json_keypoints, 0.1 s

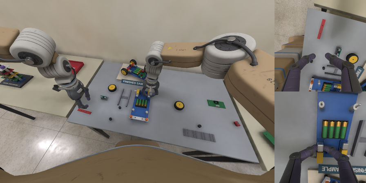R 430 -76 858, -1 0 -100, 18 98 0, 11, tips 0 -14 145, 0 14 146. L 338 269 935, 1 0 -100, 100 7 1, 26, tips 0 22 146, 0 -21 147. Base. Head 0 54. Camera 94 2 1375, 58 0 -81, 0 -100 0
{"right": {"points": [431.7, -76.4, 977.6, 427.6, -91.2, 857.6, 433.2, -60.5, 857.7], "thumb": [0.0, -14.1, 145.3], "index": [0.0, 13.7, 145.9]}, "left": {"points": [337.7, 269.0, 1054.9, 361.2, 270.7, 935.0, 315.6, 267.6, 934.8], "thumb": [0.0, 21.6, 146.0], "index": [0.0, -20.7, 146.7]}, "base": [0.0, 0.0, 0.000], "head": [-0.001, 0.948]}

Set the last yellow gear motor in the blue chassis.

{"right": {"points": [431.1, -74.2, 971.8, 428.6, -83.5, 851.8, 432.3, -63.4, 851.9], "thumb": [0.0, 4.6, 136.6], "index": [0.0, -12.7, 131.9]}, "left": {"points": [337.7, 268.5, 1054.9, 361.2, 270.2, 935.1, 315.8, 267.2, 934.8], "thumb": [0.0, 22.0, 146.6], "index": [0.0, -20.6, 147.0]}, "base": [-0.1, -0.1, 0.000], "head": [0.001, 0.948]}
